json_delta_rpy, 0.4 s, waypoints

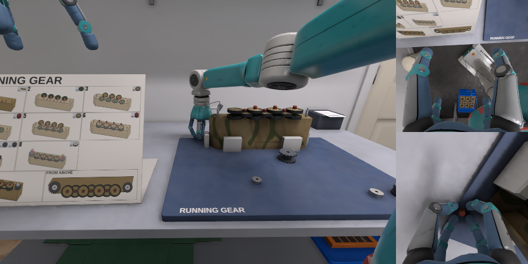R 578 -483 829, 0 0 -100, -55 84 0, 24, tips 0 -19 123, 19 0 123, 0 19 123, -19 0 123. L 416 -52 1112, 0 0 -100, 0 -100 0, 126, tips 0 73 123, 73 0 123, 0 -73 123, -73 0 123. Base. Head -43 21. Camera 145 -64 1077, 68 -64 -36, -68 -73 0

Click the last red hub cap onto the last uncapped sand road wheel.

{"right": {"position": {"x": 0.4, "y": -0.1, "z": 0.7}, "rotation": {"roll": 0.4, "pitch": -0.8, "yaw": 0.1}, "grip": 0.09, "thumb": {"thumb_x": 0.0, "thumb_y": 6.0, "thumb_z": 0.0}, "index": {"index_x": -5.9, "index_y": 0.0, "index_z": 0.1}, "middle": {"middle_x": 0.0, "middle_y": -5.9, "middle_z": 0.1}, "ring": {"ring_x": 5.0, "ring_y": 0.0, "ring_z": 0.0}}, "left": {"position": {"x": -0.6, "y": 0.2, "z": 0.3}, "rotation": {"roll": 0.0, "pitch": -0.1, "yaw": 0.0}}, "base": {"forward": -0.1, "left": -0.1, "turn_left": 0.0}}
